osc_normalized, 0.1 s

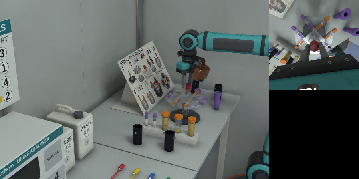R 448 81 1018, 0 0 -100, -38 -92 0, 31. Camera -252 1646 1730, 49 -77 -40, -84 -54 1

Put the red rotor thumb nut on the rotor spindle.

[0.000, 0.001, -0.013, 0.000, 0.000, 0.000, 0.62]
